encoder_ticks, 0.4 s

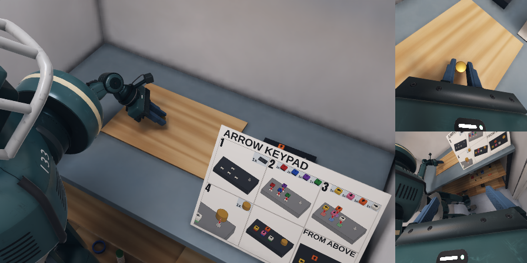R joints 38 72 -16 119 -47 81 -25, 343 -204 1179, -5 83 -55, 92 -17 -35, 110. L joints -45 8 70 104 76 -60 130, 111 606 851, 65 24 -72, 33 -94 -1, 25. Torso joints 452. Base. Camera 491 -307 1852, -19 65 -73, 95 30 2
2483,2866,1860,3397,1516,2969,1765,110,1538,2135,2849,3235,2912,1368,3530,25,452,0,0,2048

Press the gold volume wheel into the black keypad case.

2483,2866,1861,3397,1516,2969,1765,110,1594,2234,2780,3272,2819,1345,3663,0,452,0,0,2048
